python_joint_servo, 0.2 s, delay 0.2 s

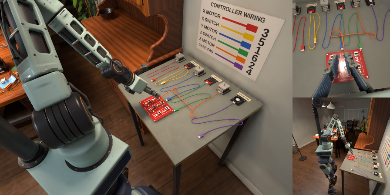R joints -64 44 -43 144 11 -16 41, 428 28 912, 51 -28 -81, -34 -93 11, 21. Torso joints 430. Base. Camera -27 -322 1507, 51 46 -73, 56 -82 -12
arm.servo_j([-1.119, 0.763, -0.755, 2.510, 0.190, -0.284, 0.724])
arm.gripper.move(0.021)
torso.move(0.430)
base.move(0.000, 0.000, 0.000)

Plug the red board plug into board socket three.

arm.servo_j([-0.783, 0.510, -0.593, 2.346, -0.070, 0.139, 0.530])
